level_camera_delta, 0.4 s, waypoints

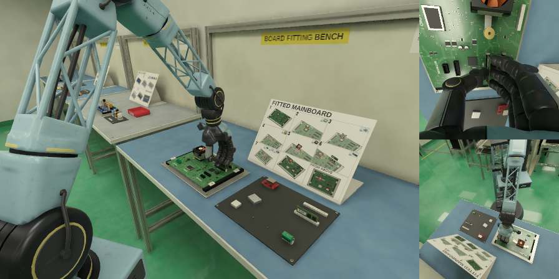R 21 471 829, 11 99 10, 76 -15 63, 0, tips 0 -11 175, 30 9 177, 0 9 178, -30 9 178. Base. Camera 527, -2 41 91, 100 5 0

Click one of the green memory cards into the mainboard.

R500513500501500501500t500521489i500489495m500488495r500488495 B500500500
